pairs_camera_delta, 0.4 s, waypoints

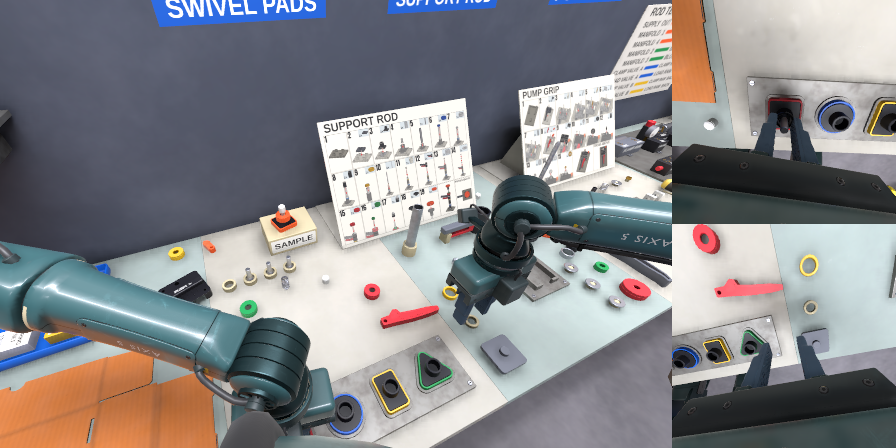R 220 140 494, 0 77 64, 91 -27 31, 35. L -60 283 416, 0 76 65, 97 -15 18, 20. Base. Camera 534, 0 -76 -65

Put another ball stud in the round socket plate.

R: position x=+0 y=+0 z=+0 | L: position x=-6 y=-31 z=-6 rotation rx=+0.5 ry=+0.8 rz=+0.6 | base forward=+0 left=+0 turn_left=+0.0
